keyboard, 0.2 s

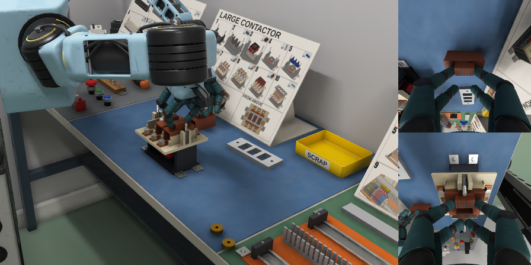R -42 547 1126, -24 93 28, -80 -2 -60, 32, tips 19 -23 131, 19 25 132, -19 8 126, -19 -8 126. L 38 622 1314, 22 93 -30, 80 0 59, 30, tips 19 22 132, 19 -24 132, -19 -19 132, -19 19 132. Base. Camera 681, 1 47 88, 100 -3 0

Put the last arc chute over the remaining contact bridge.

R> d3 r18 z15 thumb 0 -11 0 index 0 11 -1 middle 0 15 3 ring 0 -15 3 L> x16 thumb 0 -3 -3 index 0 9 -6 middle 0 9 -6 ring 0 -8 -6
